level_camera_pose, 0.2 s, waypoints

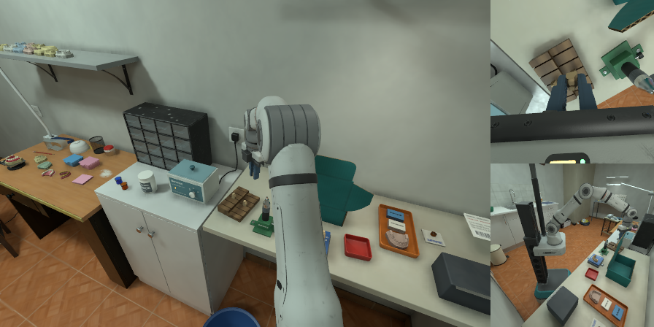R 35 533 709, 0 100 1, 54 1 -84, 14. Base. Camera 692, 0 56 83, 100 0 0
R509633427500600501554501416014 B500500500

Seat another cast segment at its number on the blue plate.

R512626420500600501525500403010
